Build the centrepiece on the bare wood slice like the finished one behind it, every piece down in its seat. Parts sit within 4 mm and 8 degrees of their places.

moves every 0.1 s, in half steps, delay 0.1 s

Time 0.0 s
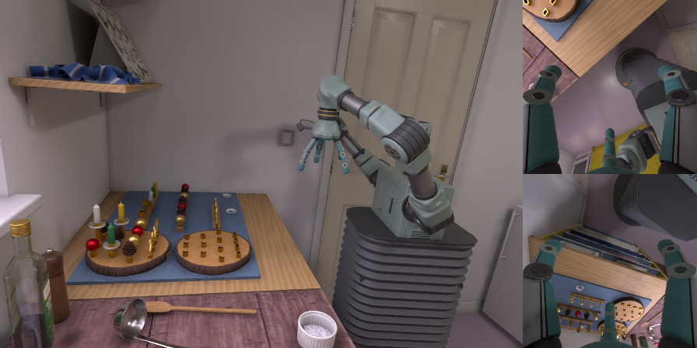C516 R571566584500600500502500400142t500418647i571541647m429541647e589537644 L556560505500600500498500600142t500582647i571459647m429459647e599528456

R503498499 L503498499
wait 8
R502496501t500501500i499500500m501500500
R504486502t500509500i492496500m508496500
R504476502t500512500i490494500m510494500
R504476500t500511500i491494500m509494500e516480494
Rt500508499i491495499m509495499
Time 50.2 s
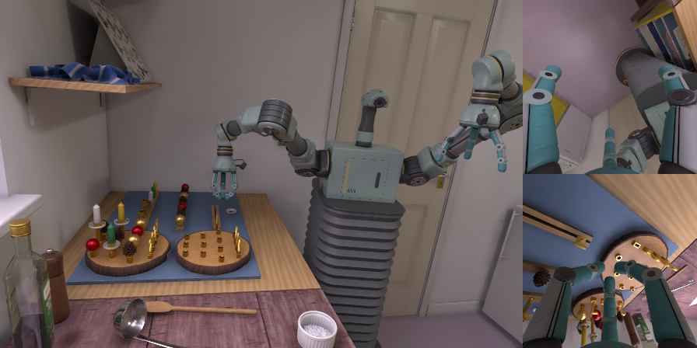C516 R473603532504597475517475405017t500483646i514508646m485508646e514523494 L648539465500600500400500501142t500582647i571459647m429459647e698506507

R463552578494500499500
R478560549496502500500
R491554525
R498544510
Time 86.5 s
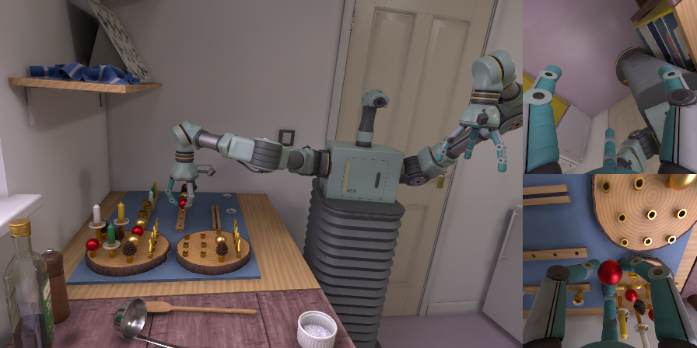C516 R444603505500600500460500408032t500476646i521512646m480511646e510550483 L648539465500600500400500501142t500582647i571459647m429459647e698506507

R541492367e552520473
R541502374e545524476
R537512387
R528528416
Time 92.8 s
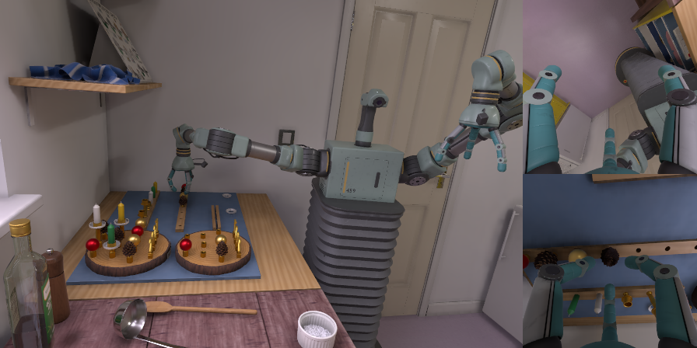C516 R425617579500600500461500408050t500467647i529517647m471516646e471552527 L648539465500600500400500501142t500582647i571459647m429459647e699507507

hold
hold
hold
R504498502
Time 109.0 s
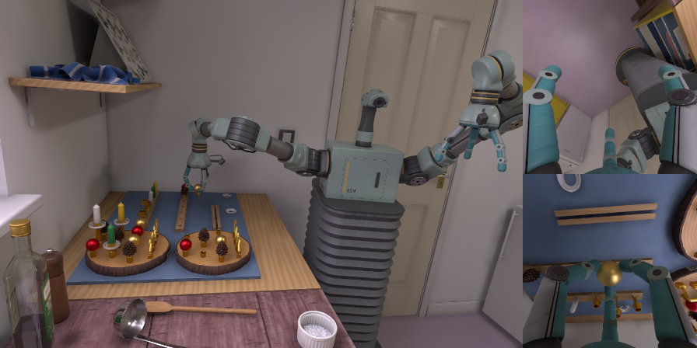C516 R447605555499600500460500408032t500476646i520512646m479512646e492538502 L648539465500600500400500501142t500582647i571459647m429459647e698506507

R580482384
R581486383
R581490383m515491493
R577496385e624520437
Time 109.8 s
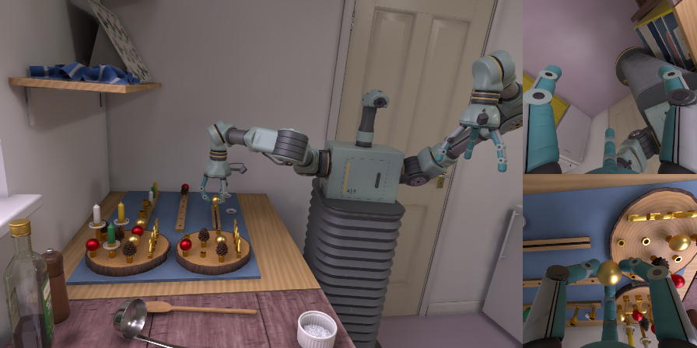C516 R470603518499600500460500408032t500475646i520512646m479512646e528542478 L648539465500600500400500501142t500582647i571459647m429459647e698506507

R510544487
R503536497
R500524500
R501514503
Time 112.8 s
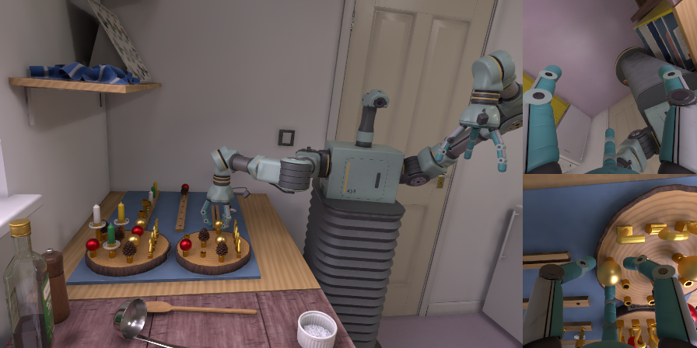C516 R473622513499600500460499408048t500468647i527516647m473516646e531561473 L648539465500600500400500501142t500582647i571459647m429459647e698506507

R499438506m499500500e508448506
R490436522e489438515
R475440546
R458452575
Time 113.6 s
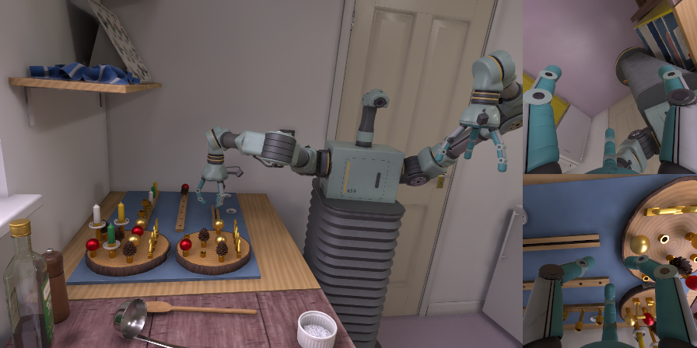C516 R464608529499600499460499408049t500467647i528516647m472516646e518544481 L648539465500600500400500501142t500582647i571459647m429459647e699506507

R433486626
R433488626
R431492625e400482591
R431494627
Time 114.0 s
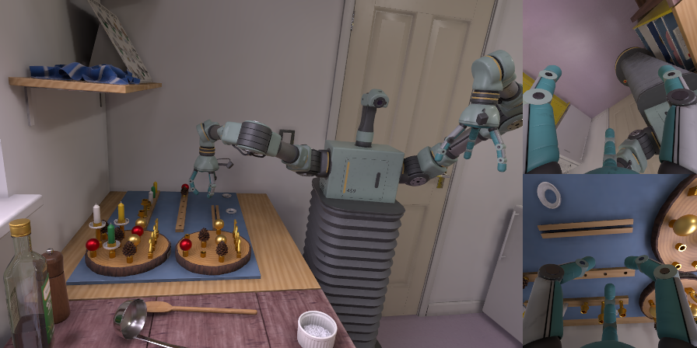C516 R453606549499600499460499408049t500467647i528516647m472516646e500540494 L648539465500600500400500501142t500582647i571459647m429459647e698506507

R431496627
R432498628
R433500626
R433504626
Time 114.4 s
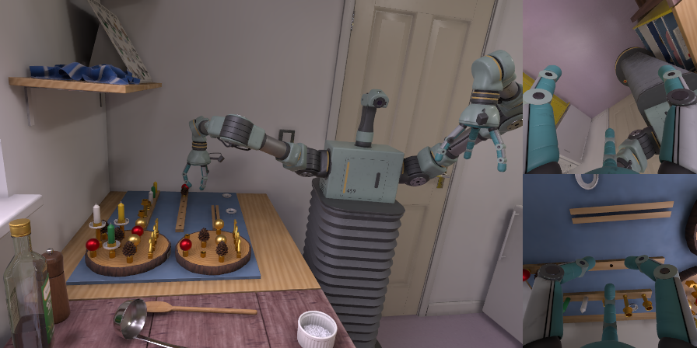C516 R443606569499600499460499408049t500467647i528516647m472516646e484538511 L648539465500600500400500501142t500582647i571459647m429459647e698507507

R433506626
R431510625
R431512625
R432518623500500500500
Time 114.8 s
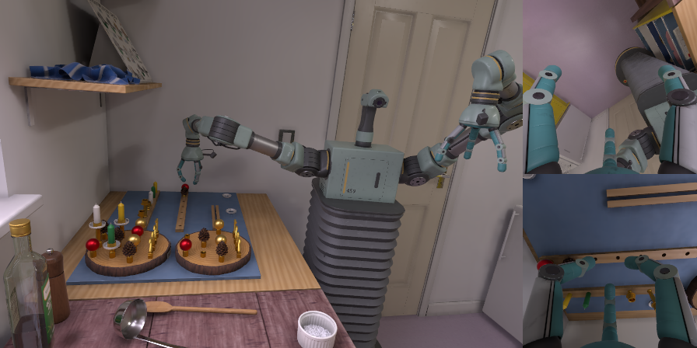C516 R432607588499600499460499408049t500467647i528516647m472516646e473541529 L648539465500600500400500501142t500582647i571459647m429459647e698507507

R436524620
R446534603
R457540582
R475540552
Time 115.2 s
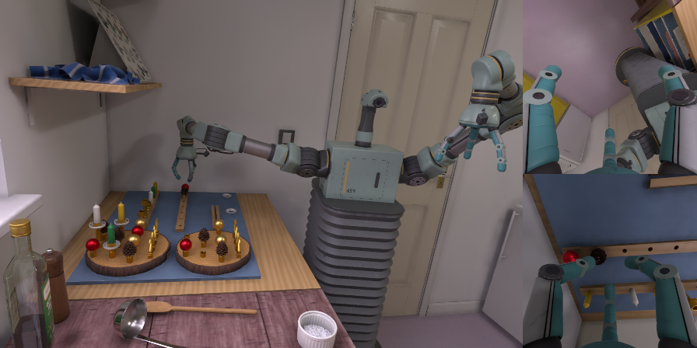C516 R422611607500600499460499408049t500467647i528516647m472516646e465551550 L648539465500600500400500501142t500582647i571459647m429459647e698507507

R488536527
R497526512
R500518504
R501510503
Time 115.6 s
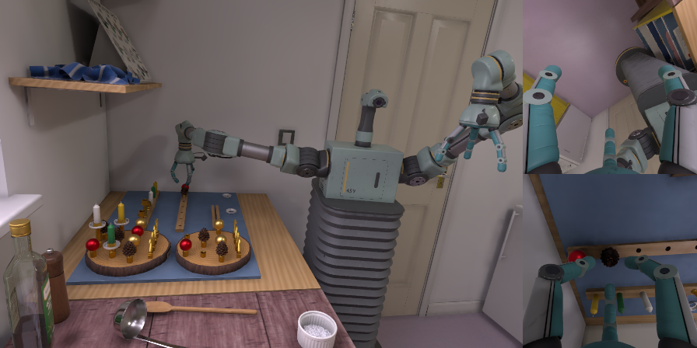C516 R419617611500600499460499408049t500467647i528516647m472516646e463558557 L648539465500600500400500501142t500582647i571459647m429459647e698507507

R503506503
hold
hold
hold
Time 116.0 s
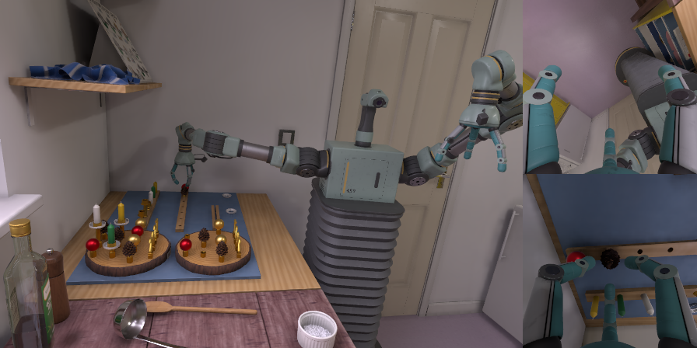C516 R419619611499600499460499408049t500467647i528516647m472516646e463558557 L648539465500600500400500501142t500582647i571459647m429459647e698507507

hold
R502502501
R502510501
R502524501503500499500
R503536503
R504544502
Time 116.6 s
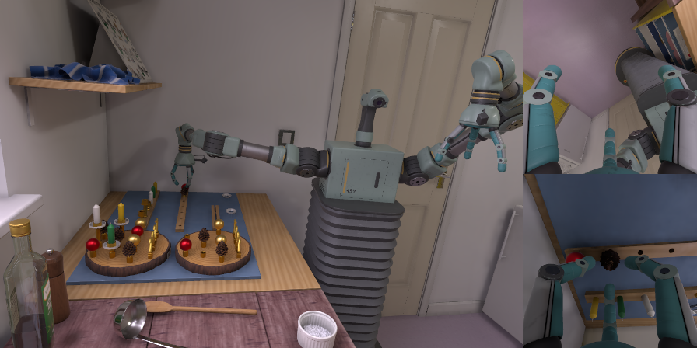C516 R420620611500600500460500408049t500467647i528516647m472516646e463558557 L648539465500600500400500501142t500582647i571459647m429459647e698507507

R503546503
R502538501
R501526503
R501514503
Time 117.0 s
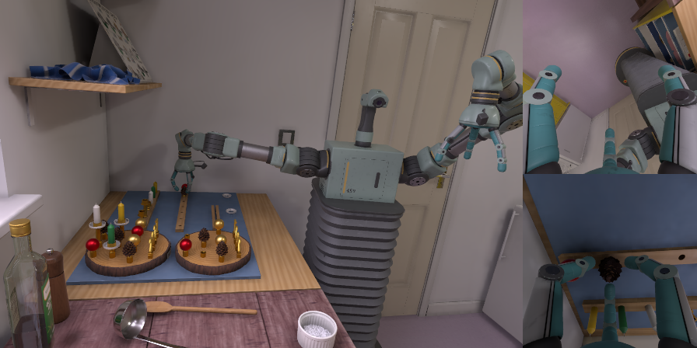C516 R420628611500600501460501408049t500467647i528516647m472516646e463560557 L648539465500600500400500501142t500582647i571459647m429459647e698507507

hold
hold
hold
hold
Rt500505500i496497500m504498500
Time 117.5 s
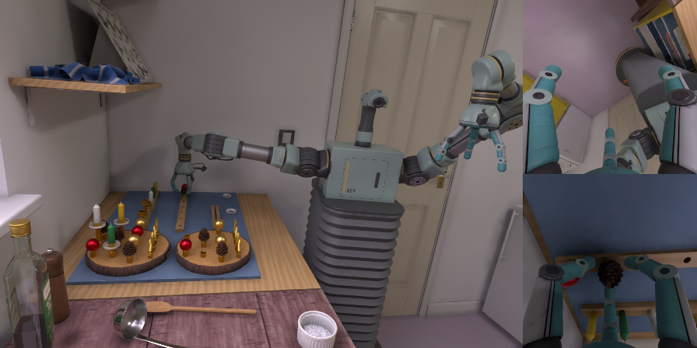C516 R420630611500600501460501408049t500467647i528516647m472516646e463560557 L648539465500600500400500501142t500582647i571459647m429459647e698507507

hold
Rt500505500i496498500
Rt500505500i495498500m504498500
Rt500505500i495498500m503498500
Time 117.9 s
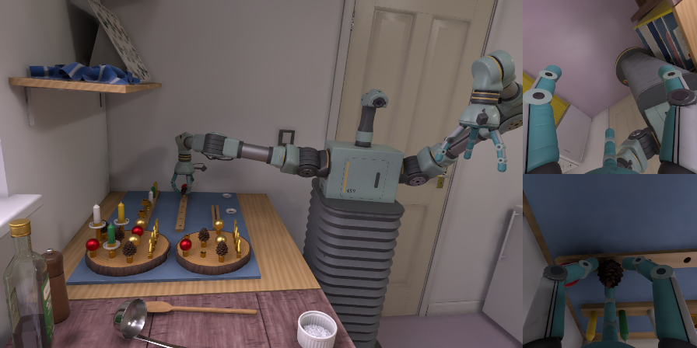C516 R420630611500600501460501408040t500473647i525514647m476514646e463560557 L648539465500600500400500501142t500582647i571459647m429459647e698507507

Rt500505500i496497500m503498500
Rt500500499i500499500m504498501
Rt500504498i494496497m504497498
Rt500512495i485491493m513492494
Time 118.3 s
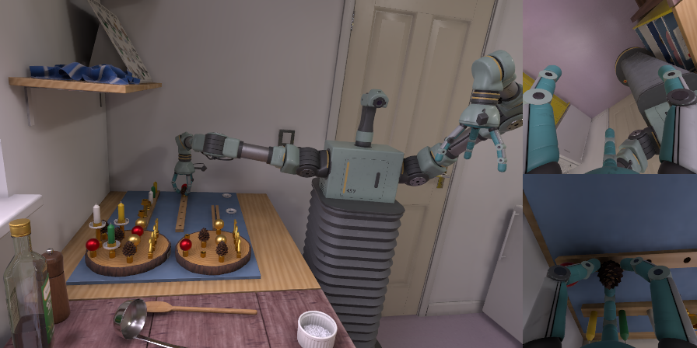C516 R420630611500600501460501408035t500475647i523513647m478513647e463560557 L648539465500600500400500501142t500582647i571459647m429459647e698507507

Rt500516494i481490491m516490491
R504490502
R504480502m515491492
R503466499
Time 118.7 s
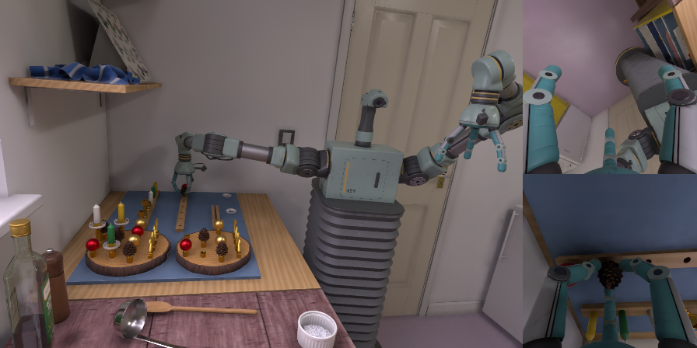C516 R420629611500600501460501408032t500477646i521513646m479512646e463560557 L648539465500600500400500501142t500582647i571459647m429459647e698507507

R503452497
R507442479
R516434450
R524434417
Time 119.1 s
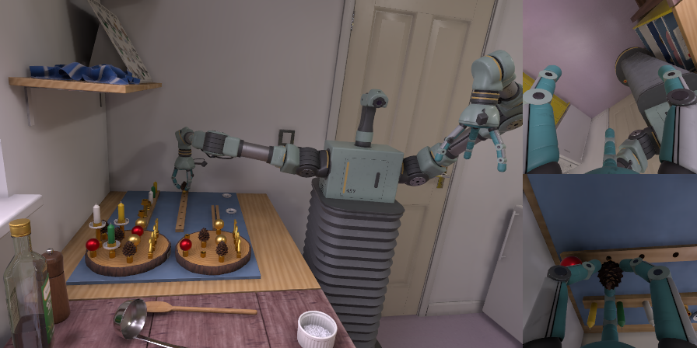C516 R420622610500600501460501408032t500477646i521513646m479512646e463558555 L648539465500600500400500501142t500582647i571459647m429459647e698507507

R534438390
R538446375
R540454365i482489491m517490492
R541460363t500516493i479487489m519489490e560444384
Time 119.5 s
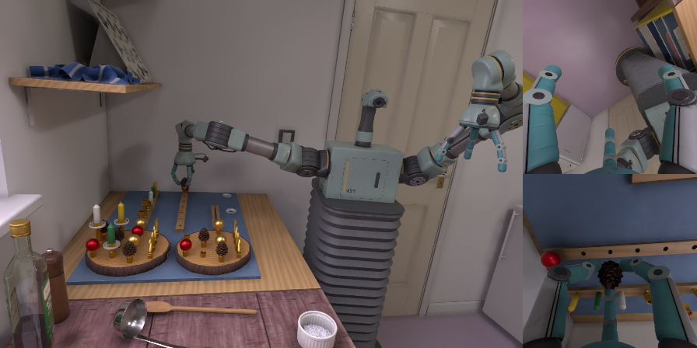C516 R424613593499600501460501408032t500477646i521513646m479512646e467547541 L648539465500600500400500501142t500582647i571459647m429459647e698507507

R542464361t500518492i477486487m521488488e563456388
R542468361t500517493i479487489m519489490e568464390
R543470359t500518491i477487487m521488488
R543472359t500516493i479488489m518489490
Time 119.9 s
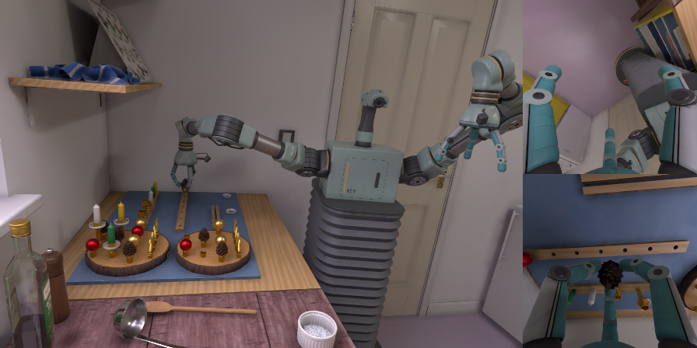C516 R430608570500600501460501408031t500477646i521512646m480512646e477539522 L648539465500600500400500501142t500582647i571459647m429459647e698507507

R543474359t500513495i483490492m515491493
R543478359
R543480359498500499500
R544482357
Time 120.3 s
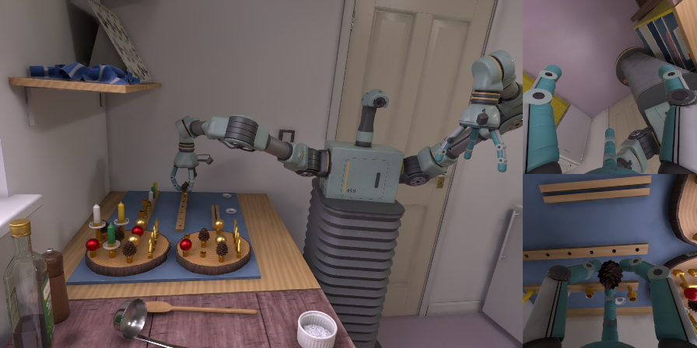C516 R436604547500600501460501408032t500477646i521512646m480512646e489538506 L648539465500600500400500501142t500582647i571459647m429459647e698507507

R544484357
R544488357
R544492357e581518435
R542498361
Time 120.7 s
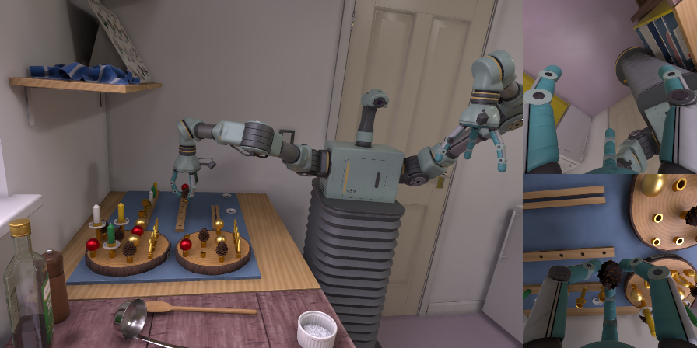C516 R442602524500600501460500408032t500477646i521512646m480512646e502540492 L648539465500600500400500501142t500582647i571459647m429459647e698506507

R540506367
R534518388498500499500
R525534419
R515542452
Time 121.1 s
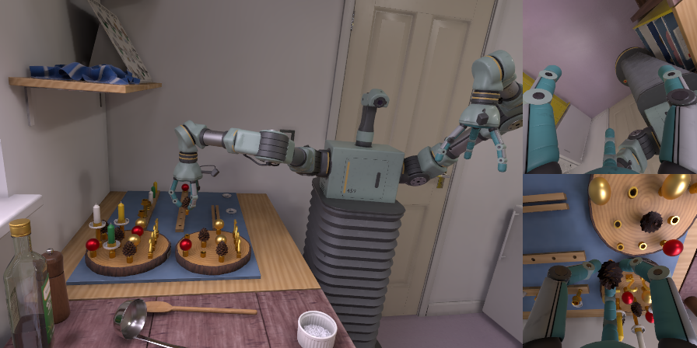C516 R447604504500600501460500408032t500477646i521512646m480512646e513544484 L648539465500600500400500501142t500582647i571459647m429459647e699506507

R507544479
R505536494
R502524501
R503514503
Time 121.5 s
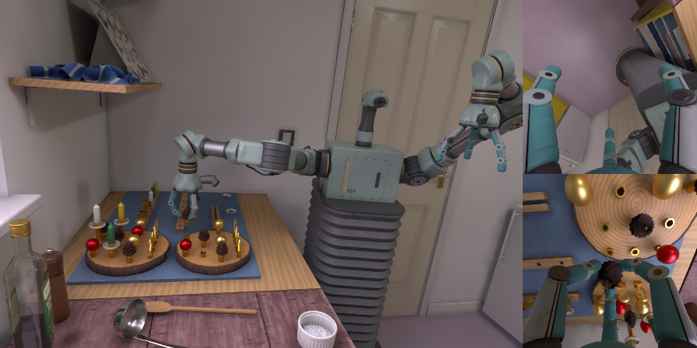C516 R448611499500600500460500408032t500477646i521512646m480512646e515550480 L648539465500600500400500501142t500582647i571459647m429459647e699506507

R501508503
hold
hold
Rm515490492
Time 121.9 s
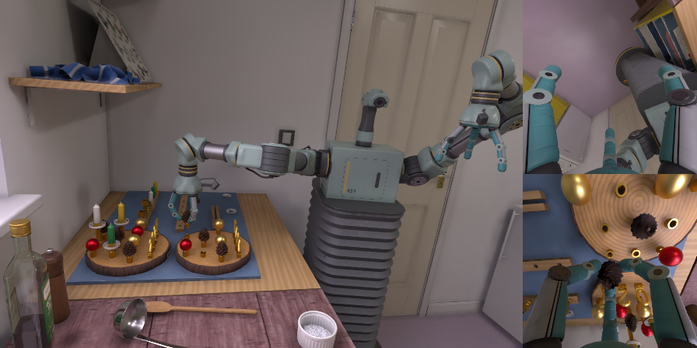C516 R448613499500600500460500408032t500477646i521512646m480512646e515552480 L648539465500600500400500501142t500582647i571459647m429459647e699506507

R504498502
hold
hold
hold
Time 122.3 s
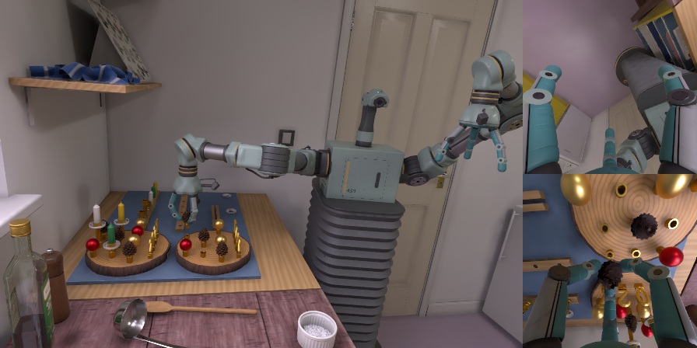C516 R448613499500600500460500408032t500477646i521512646m479512646e515552480 L648539465500600500400500501142t500582647i571459647m429459647e699506507

R501496503
hold
R501500503
R503508503
R503520503
R503530503
R503534503499500502500
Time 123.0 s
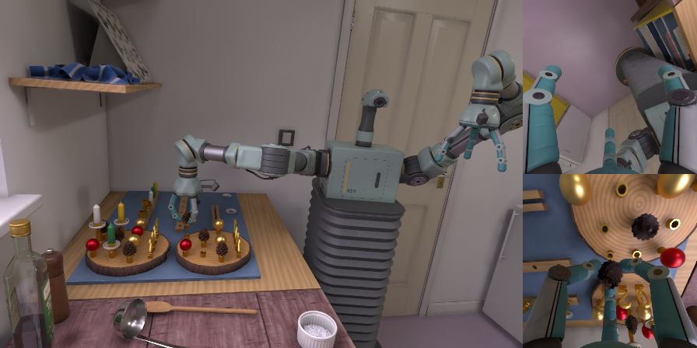C516 R448615499500600500460500408032t500477646i521512646m479512646e515554480 L648539465500600500400500501142t500582647i571459647m429459647e699506507

R503530503
R504520502
hold
hold
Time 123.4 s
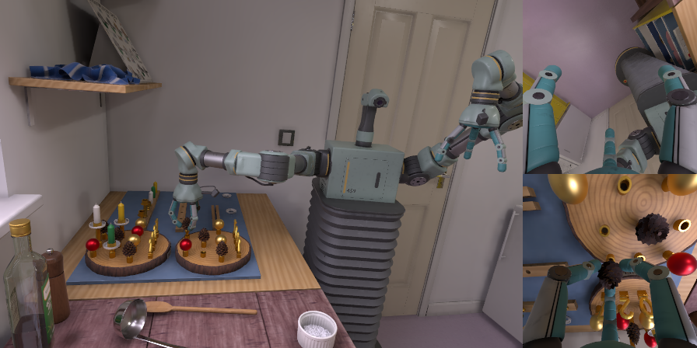C516 R448620499500600500460500408032t500477646i521512646m479512646e515558479 L648539465500600500400500501142t500582647i571459647m429459647e699506507

R501498503
hold
hold
R501502503t500507498i491495497m508495497
R502506501t500501500i499500500m501500500
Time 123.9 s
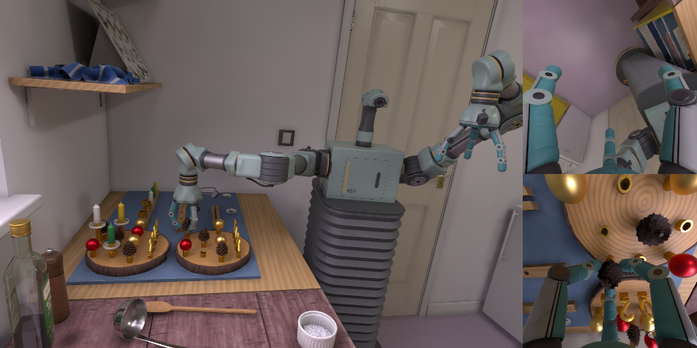C516 R448621499500600500460500408032t500477646i521512646m479512646e515558479 L648539465500600500400500501142t500582647i571459647m429459647e699506507

R502508501t500499500i501501500m499501500
R502508501t500498500i502501500m498501500
Rt500496499i503501499m497501499
R503498503t500492500i506503500m494503500
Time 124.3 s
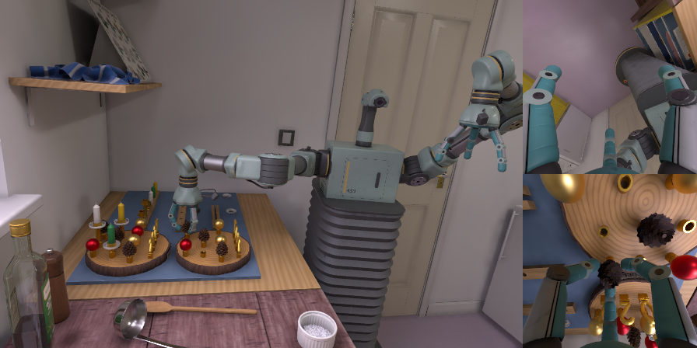C516 R448622499500600500460500408037t500474647i523514647m477513646e515560479 L648539465500600500400500501142t500582647i571459647m429459647e699506507

R503486503i505503500e502488501
R503472503t500496500e504480502
R501450503e505464504
R502432505e503452508
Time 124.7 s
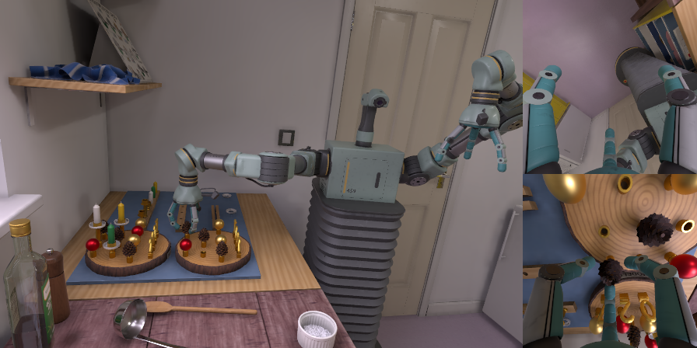C516 R448620499500600500460500408049t500467647i528516647m472516646e515558479 L648539465500600500400500501142t500582647i571459647m429459647e699506507

R497430516500502500500e499446513
R493436536500506500500e488452517
R485448568500510500500e472460525
R477458597500516500500e454462534
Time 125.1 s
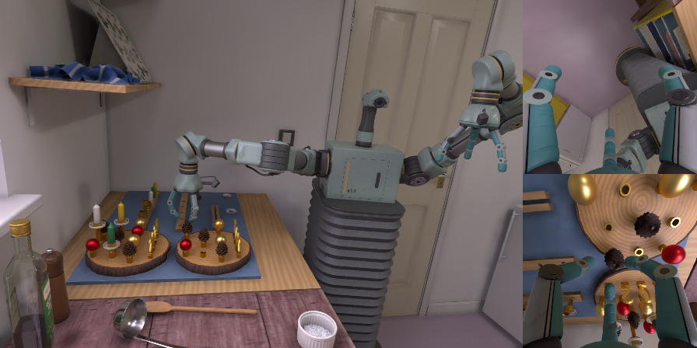C516 R447610502499600500459500409050t500467647i529516647m472516646e515550481 L648539465500600500400500501142t500582647i571459647m429459647e698506507

R471468620500518500500e440472541
R467474632500520500500e432474549
R465480638500522500500e428480553
R466486640500522500500e425482561
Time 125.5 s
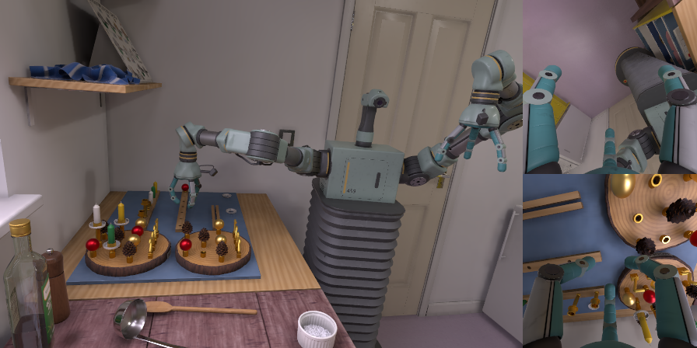C516 R443606520500600500450499413050t500467647i529516647m472516646e506545487 L648539465500600500400500501142t500582647i571459647m429459647e698506507

R466488640500522500500
R466492640500522500500
R464494639502522501500
R464496639502522501500
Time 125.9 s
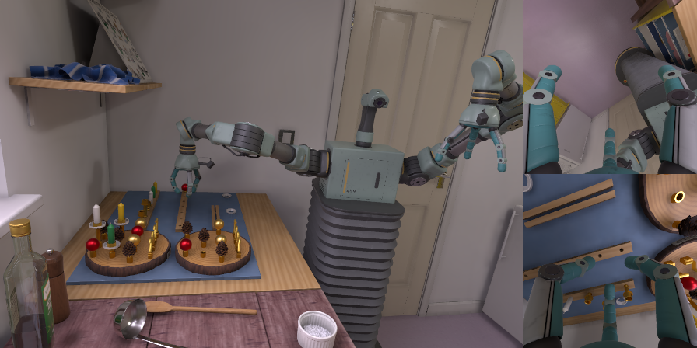C516 R437604542500600499440499420050t500467647i529516647m472516646e494542498 L648539465500600500400500501142t500582647i571459647m429459647e698507507

R466496640502522501500
R466498640500522500500
R466500640500522500500
R466502640500522500500
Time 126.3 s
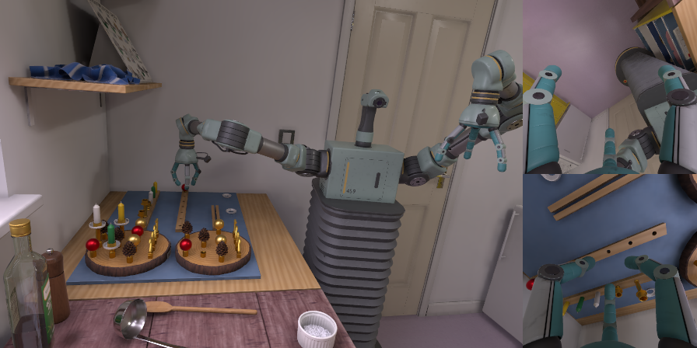C516 R432604564500600500431500428050t500467647i529516647m472516646e482542512 L648539465500600500400500501142t500582647i571459647m429459647e698507507

R466506640500520500500e436522609
R466508640500520500500e441528614
R467510638502522501500e446532616
R466512640502522501500e451546620
